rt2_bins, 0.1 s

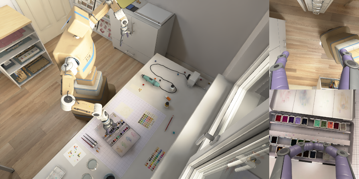R 415 -611 14, 36 -21 -91, -51 -86 0, 0, tips 0 -7 129, 0 5 130. L 370 291 192, 0 0 -100, -34 -94 0, 126, tips 0 75 146, 0 -74 147. Base. Camera 607 -1082 1406, -4 55 -84, 99 12 2

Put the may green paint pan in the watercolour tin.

0 128 128 135 128 128 128 255 128 128 128 128 128 128 128 128 128 128 128 128 0 128 128 128 128 128 128 128 128 128
